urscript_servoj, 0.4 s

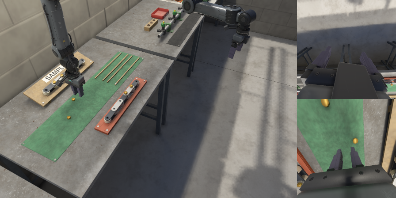R joints -24 86 -73 94 7 -7 -17, -8 -567 907, 0 0 -100, -96 -27 0, 28. L joints 17 -2 -7 84 0 -101 7, 526 185 1041, 0 0 -100, 0 -100 0, 94. Torso joints 685. Base. Camera 831 -975 1726, -45 54 -71, 76 65 2
servoj([-0.4114, 1.5028, -1.2826, 1.6334, 0.1252, -0.1229, -0.3040]) # right
rq_move(179) # right
servoj([0.2943, -0.0367, -0.1186, 1.4628, 0.0005, -1.7594, 0.1237]) # left
rq_move(0) # left
set_torso([0.685])
set_base([0.000, 0.000, 0.0000])

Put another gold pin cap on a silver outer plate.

servoj([-0.4448, 1.4371, -1.3084, 1.4855, 0.1857, -0.0367, -0.3105]) # right
servoj([0.2945, -0.0365, -0.1197, 1.4624, 0.0007, -1.7589, 0.1245]) # left
set_base([0.000, 0.000, 0.0002])
